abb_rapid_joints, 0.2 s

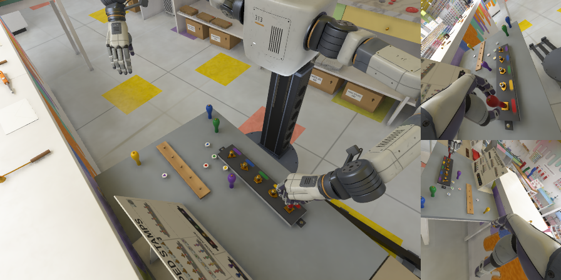R joints -39 117 42 97 129 -55 -32, 540 -319 1112, 0 0 -100, 65 76 0, 96, tips 15 -12 123, 21 106 124, 4 106 125, -13 107 122, -28 104 102. L joints 102 76 -111 87 128 -65 -72, 500 409 959, -1 1 -100, -31 95 1, 33, tips 15 -23 124, 24 -71 125, 7 -71 125, -10 -40 66, -21 -39 60. Torso joints 695. Base. Camera 885 500 1638, -42 -48 -77, -71 70 -5
T_ROB_R: MoveAbsJ [-38.6,116.7,41.7,97.2,129.1,-54.7,-32.0], vmax, fine, tool0;
T_ROB_R: g_MoveTo 96.0;
T_ROB_R: Set_thumb [15.0,-12.0,123.1];
T_ROB_R: Set_index [21.1,105.7,124.2];
T_ROB_R: Set_middle [4.0,106.3,125.3];
T_ROB_R: Set_ring [-12.5,106.7,121.6];
T_ROB_R: Set_little [-28.1,104.4,102.2];
T_ROB_L: MoveAbsJ [101.8,76.0,-111.4,87.5,128.4,-65.4,-71.9], vmax, fine, tool0;
T_ROB_L: g_MoveTo 32.6;
T_ROB_L: Set_thumb [14.8,-23.1,124.1];
T_ROB_L: Set_index [23.8,-70.6,125.2];
T_ROB_L: Set_middle [6.7,-70.7,125.4];
T_ROB_L: Set_ring [-10.0,-40.3,66.0];
T_ROB_L: Set_little [-21.4,-39.2,59.7];
Set_torso [694.9];
Set_base [0.0,0.0,0.0];

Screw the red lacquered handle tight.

T_ROB_R: MoveAbsJ [-38.7,116.8,41.8,97.1,129.1,-54.7,-32.0], vmax, fine, tool0;
T_ROB_R: Set_ring [-12.6,106.7,121.6];
T_ROB_L: MoveAbsJ [103.6,82.8,-111.7,98.9,114.0,-51.6,-41.8], vmax, fine, tool0;
T_ROB_L: g_MoveTo 32.7;
T_ROB_L: Set_thumb [15.1,-23.3,124.2];
T_ROB_L: Set_index [23.7,-70.2,125.2];
T_ROB_L: Set_ring [-10.1,-40.4,65.9];
T_ROB_L: Set_little [-21.3,-38.7,59.9];
Set_base [0.0,0.2,0.0];
